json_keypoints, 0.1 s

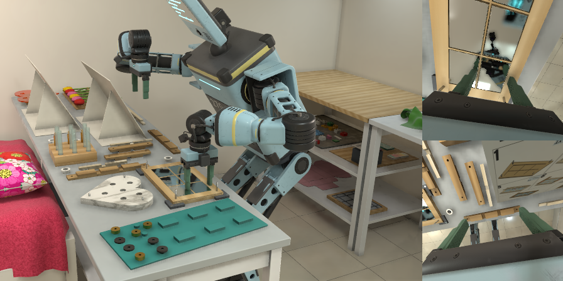R 397 -171 213, 0 0 -100, 0 -100 0, 110. L 385 335 29, 0 0 -100, -100 1 0, 68. Base. Camera 1070 1692 727, -44 -83 -34, -89 46 3
{"right": {"points": [396.9, -170.5, 332.6, 397.0, -105.5, 212.6, 396.9, -235.5, 212.7]}, "left": {"points": [385.5, 335.2, 148.9, 341.4, 335.1, 28.9, 429.5, 334.5, 28.9]}, "base": [0.0, 0.0, 0.000]}

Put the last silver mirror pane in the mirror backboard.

{"left": {"points": [385.5, 335.3, 149.1, 340.3, 335.2, 29.1, 430.6, 334.6, 29.1]}, "base": [-0.1, -0.1, 0.000]}
